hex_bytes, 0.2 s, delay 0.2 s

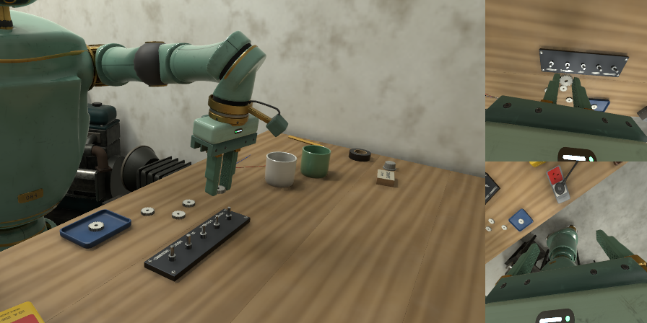R -415 97 489, 0 100 0, -78 0 -63, 110. L -23 283 629, -9 99 5, -63 -2 -77, 25. Camera 375, 2 35 94, 100 -6 0

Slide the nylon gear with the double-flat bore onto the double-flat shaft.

8008018008008008000008007FD800800800800FFF
